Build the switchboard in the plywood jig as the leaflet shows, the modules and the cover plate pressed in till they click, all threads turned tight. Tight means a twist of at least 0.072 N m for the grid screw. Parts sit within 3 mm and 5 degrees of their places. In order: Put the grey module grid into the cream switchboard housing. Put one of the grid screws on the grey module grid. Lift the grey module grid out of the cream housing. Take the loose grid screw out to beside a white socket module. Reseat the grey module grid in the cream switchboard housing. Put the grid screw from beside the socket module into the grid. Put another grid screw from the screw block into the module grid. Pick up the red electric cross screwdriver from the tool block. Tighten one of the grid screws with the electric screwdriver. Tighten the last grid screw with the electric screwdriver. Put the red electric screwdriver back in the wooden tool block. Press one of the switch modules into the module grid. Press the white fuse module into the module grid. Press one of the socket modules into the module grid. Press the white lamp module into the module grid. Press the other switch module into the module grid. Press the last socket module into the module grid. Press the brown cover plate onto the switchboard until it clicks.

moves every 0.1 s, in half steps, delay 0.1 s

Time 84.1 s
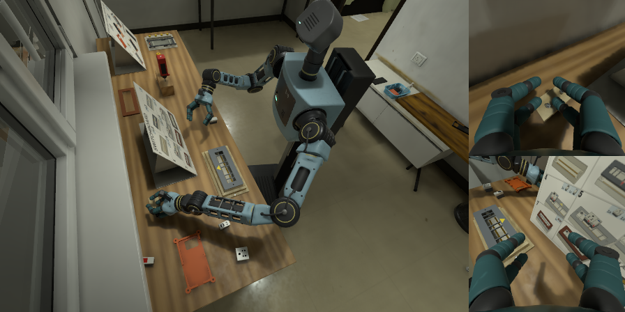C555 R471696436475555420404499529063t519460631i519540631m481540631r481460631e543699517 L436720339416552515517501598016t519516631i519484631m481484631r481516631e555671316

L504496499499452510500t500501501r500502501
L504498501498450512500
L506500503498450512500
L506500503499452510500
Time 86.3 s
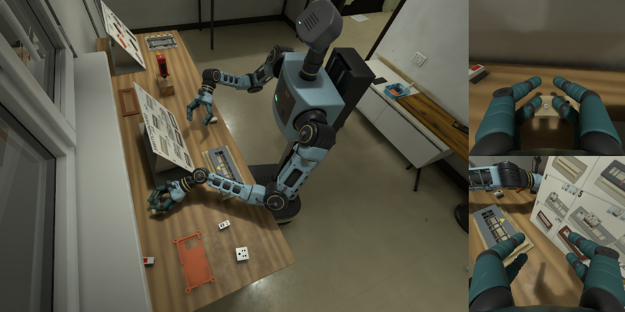C555 R471696437475555420404499529063t519460631i519540631m481540631r481460631e543699517 L437720339418540459455500589016t519517631i519484632m481484632r481516631e556697342

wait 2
L504506499
L504514499e504508513
L504520499e505512521
L502518498e503512523
Le502508516
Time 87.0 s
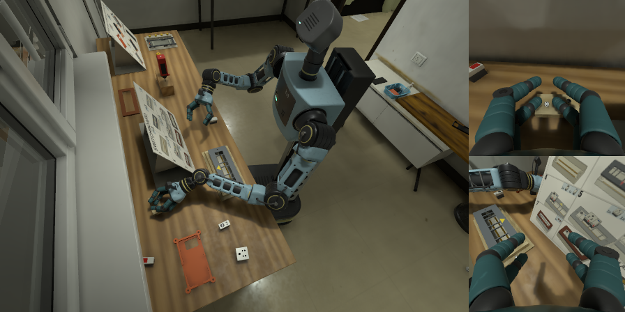C555 R471696437475555420404499529063t519460631i519540631m481540631r481460631e543699517 L437721339418540459455500589016t519517631i519484632m481484632r481516631e556698343

hold
hold
hold
Lt500494500i500506500m500506500r500495500
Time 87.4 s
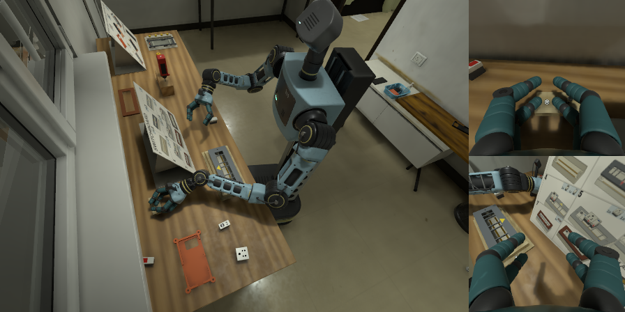C555 R471696437475555420404499529063t519460631i519540631m481540631r481460631e543699517 L437723339418540459455500589016t519517631i519484632m481484632r481516631e557699345

hold
Lt500494500i500506500m500506500r500495500
Lt500494500i500506500m500506500r500495500
Lt500494500i500506500m500502500r500499500
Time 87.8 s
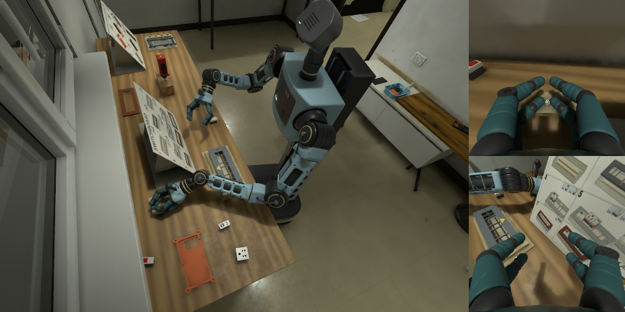C555 R471696437475555420404499529063t519460631i519540631m481540631r481460631e543699517 L437723339418540459455500589005t519511631i519490632m481489632r481512631e557699345

Li500504499m500503499r500498499
Lt500498498i500505497m500507496r500493497
L502500500t500495496i500509495m500512494r500488495
Lt500499498i500504497m500507497r500494497
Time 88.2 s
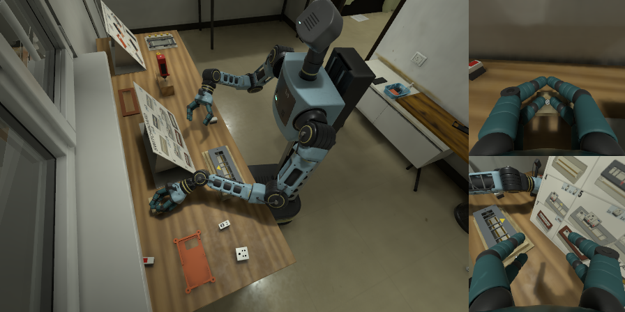C555 R471696437475555420404499529063t519460631i519540631m481540631r481460631e543699517 L437723339418540459455500589000t519507631i519493631m481491631r481512631e557699345

Lm500506498r500494498
Li500503499
Li500503499
hold
L500498500503500496500
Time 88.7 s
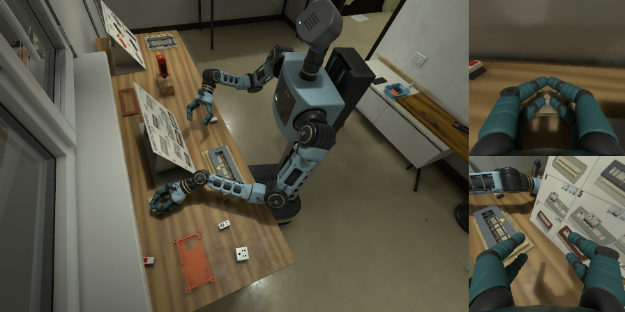C555 R471696437475555420404499529063t519460631i519540631m481540631r481460631e543699517 L437723339418540459455500589000t519507630i519494630m481491631r481512631e557699345

L498498498505500491500
L496496497508500485500
L496496497511500481500
L496496497511500479500
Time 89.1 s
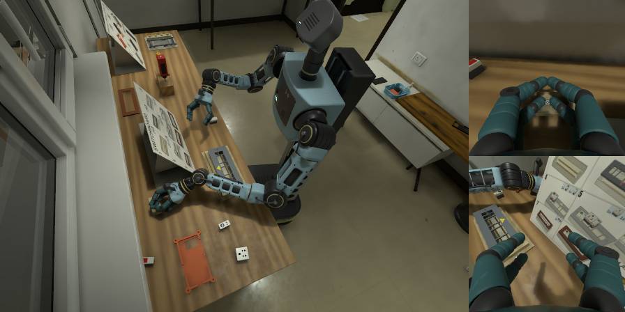C555 R471696437475555420404499529063t519460631i519540631m481540631r481460631e543699517 L437723339421546460455500589000t519507630i519494630m481491631r481512631e556698345

L496496497511500479500
L496496497511500477500
L494496497511500477500
L494496497511500477500
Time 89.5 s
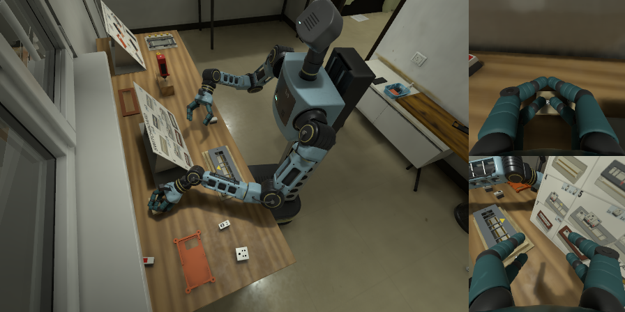C555 R471696437475555420404499529063t519460631i519540631m481540631r481460631e543699517 L436723338427557463455500589000t519507630i519494630m481491631r481512631e552696344

L494496497511500479500
L496496497511500479500
L496498497511500479500
L496498497511500479500
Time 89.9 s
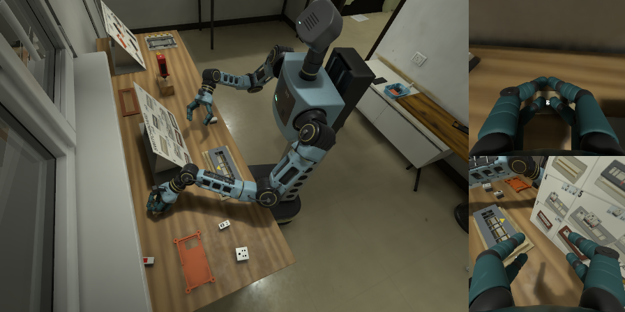C555 R471696437475555420404499529063t519460631i519540631m481540631r481460631e543699517 L435723338435568467455500589000t519507630i519494630m481491631r481512631e547693344

L496498497511500479500
L496498497511500479500
L496498497511500481500
L496498497508502485500
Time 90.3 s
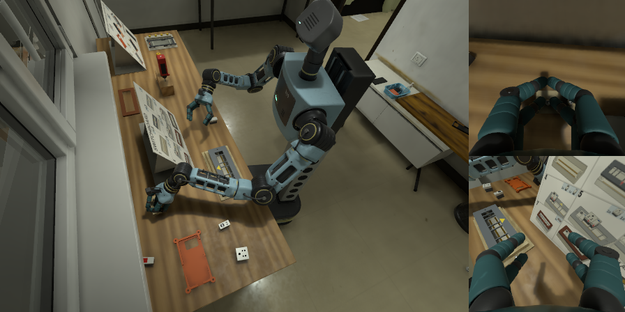C555 R471696437475555420404499529063t519460631i519540631m481540631r481460631e543699517 L434723337443577471455500589000t519507630i519494630m481491631r481512631e542690345

hold
L502498500
hold
hold
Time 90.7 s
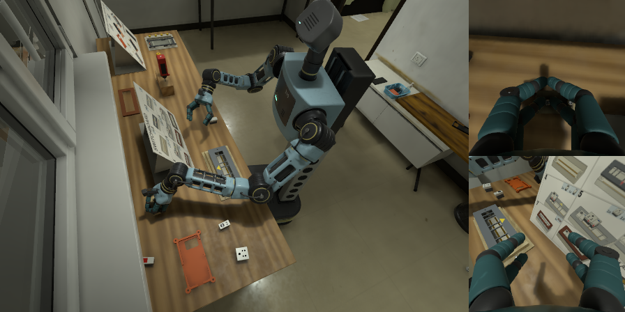C555 R471696437475555420404499529063t519460631i519540631m481540631r481460631e543699517 L434723337447581474456500590000t519507630i519494630m481491631r481512631e539688346

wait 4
L500500498
L500502498
L500502498
hold
hold
hold
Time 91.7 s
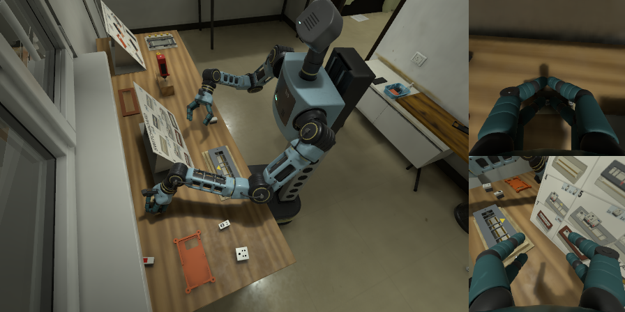C555 R471696437475555420404499529063t519460631i519540631m481540631r481460631e543699517 L434723337447581474456500590000t519507630i519494630m481491631r481512631e539688346

Lt500501500i500500499m500503498r500496498
Lt500505500i500494500m500497499r500501499
Lt500508501i500491501m500493500r500504500
Li500491501m500493500r500504500
Lt500505501m500493501r500504501
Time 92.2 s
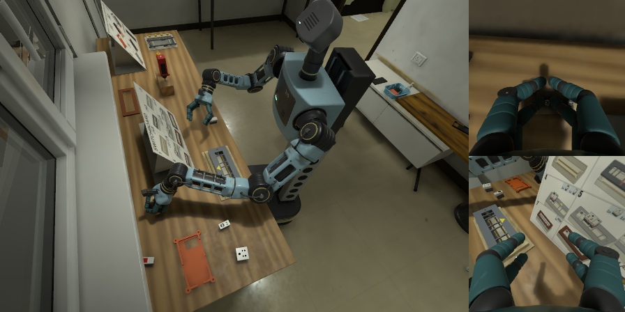C555 R471696437475555420404499529063t519460631i519540631m481540631r481460631e543699517 L434724337447581474456500590005t519511630i519490630m481489631r481513631e539688346

Lt500502500r500504500
Lm500495501
Lm500496500r500504500
Lr500502500
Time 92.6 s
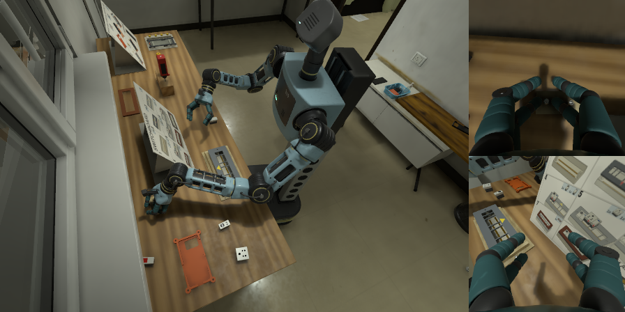C555 R471696437475555420404499529063t519460631i519540631m481540631r481460631e543699517 L434724337447581474456500590016t519516631i519484631m481484631r481516631e539688346

Lr500500501
Lm500498501r500499501
hold
Lm500501500
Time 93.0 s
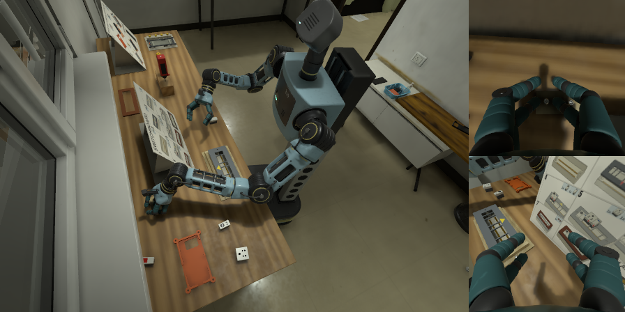C555 R471696437475555420404499529063t519460631i519540631m481540631r481460631e543699517 L434724337447581474456500590016t519516631i519484631m481482631r481517631e539688346

Lm500503500r500499500
Le499496494
L502500498497500504500
L502500500497500506500
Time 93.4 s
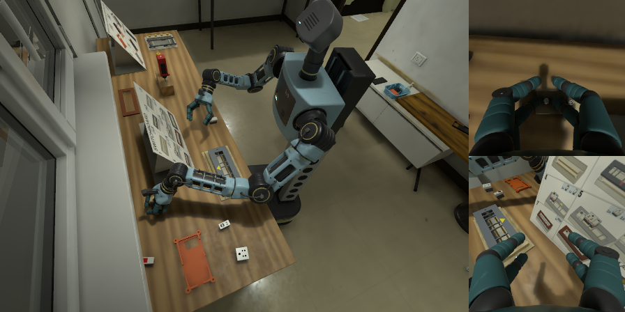C555 R471696437475555420404499529063t519460631i519540631m481540631r481460631e543699517 L434723337447581474456500590016t519516631i519484631m481482631r481517631e539688345

L504498501497500508500r500499500
L504498501497502510500m500502500
L502498500495502509500m500503499
L504498501495502509500
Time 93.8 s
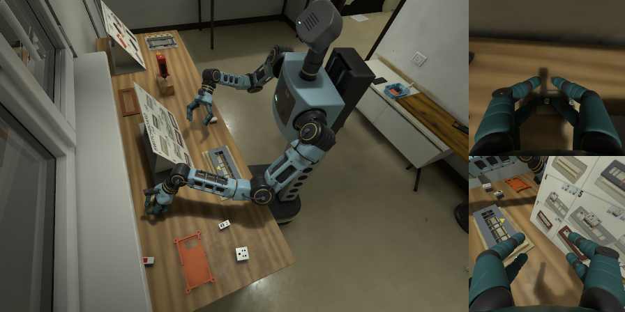C555 R471696437475555420404499529063t519460631i519540631m481540631r481460631e543699517 L434723337444578473456500590016t519516631i519484631m481483631r481516631e540688344

L504498503494502511500
L504498503494502511500m500501500
L504498503494502511500m500499500
L504498501494502511500
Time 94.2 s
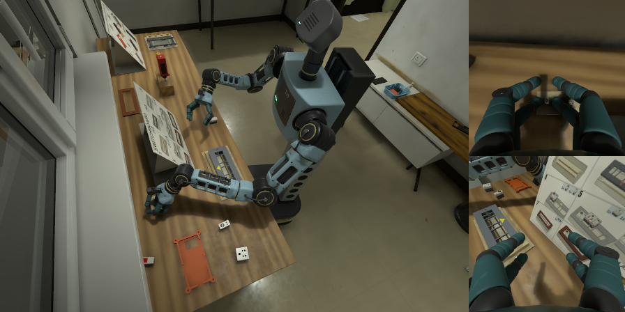C555 R471696437475555420404499529063t519460631i519540631m481540631r481460631e543699517 L434723337439574471457500590016t519516631i519484631m481485631r481516631e543690344

L504498501494502511500
L504498501494502511500
L504498501495502509500
L504498503497502510500
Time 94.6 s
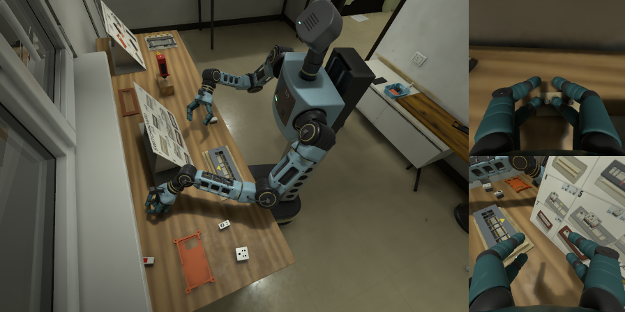C555 R471696437475555420404499529063t519460631i519540631m481540631r481460631e543699517 L434723337434569469458500591016t519516631i519484631m481484631r481516631e546692343

L504500501497502510500
L504502501497500508500
hold
hold
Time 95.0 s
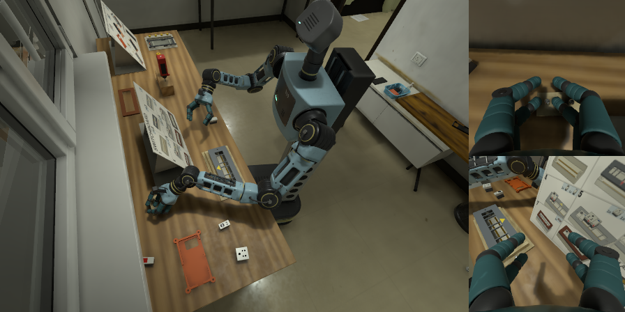C555 R471696437475555420404499529063t519460631i519540631m481540631r481460631e543699517 L435723337431565469459500591016t519516631i519484631m481484631r481516631e548693343

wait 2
Lr500501500
L500500500
L498500502
Lr500501500
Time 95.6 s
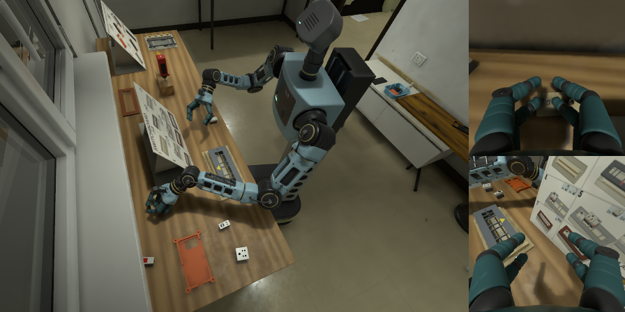C555 R471696437475555420404499529063t519460631i519540631m481540631r481460631e543699517 L434723337431565468458500591016t519516631i519484631m481484631r481516631e548693343

Lr500501500
hold
hold
Lt500495500i500505500m500504500r500496500
hold
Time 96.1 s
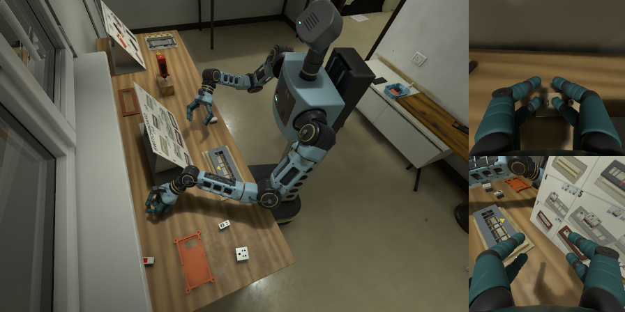C555 R471696437475555420404499529063t519460631i519540631m481540631r481460631e543699517 L434723337431565468458500591016t519516631i519484631m481484631r481515631e548693343

Lt500495500i500505500m500504500
Lt500495500i500505500m500504500r500496500
Lt500495500i500505500m500504500r500496500
Lt500495500i500505500m500504500r500496500
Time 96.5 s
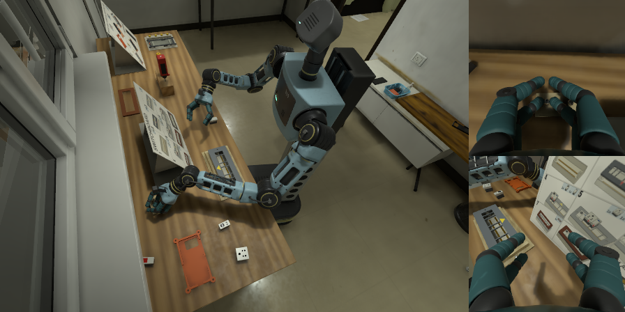C555 R471696437475555420404499529063t519460631i519540631m481540631r481460631e543699517 L434723337431565468458500591003t519509631i519490631m481488631r481512631e548693343

Lt500496500i500505500m500499500r500501500
Lt500498499i500504498m500504498r500496498
Lt500496497i500508496m500509496r500491496
Lt500498498i500504497m500505498r500495498
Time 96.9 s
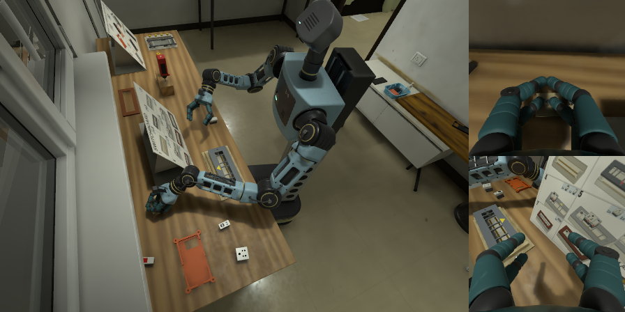C555 R471696437475555420404499529063t519460631i519540631m481540631r481460631e543699517 L434723337431565468458500591000t519506631i519493631m481489631r481511631e548693343

Li500503498
hold
hold
L504500501495500503500
L504500503491500507500
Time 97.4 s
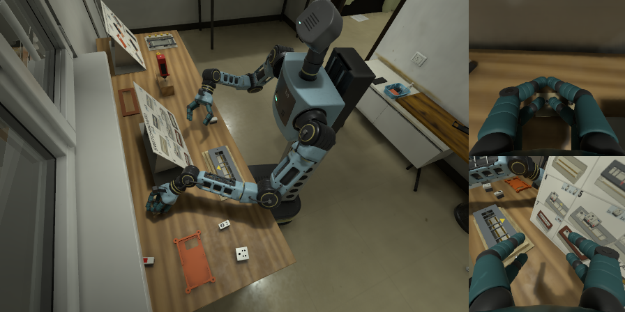C555 R471696437475555420404499529063t519460631i519540631m481540631r481460631e543699517 L434723337431565468458500591000t519506630i519493630m481489631r481511631e548693343

L505500505485500510500
L505500505482500512500
L505500505482500514500
L505500505484500512500
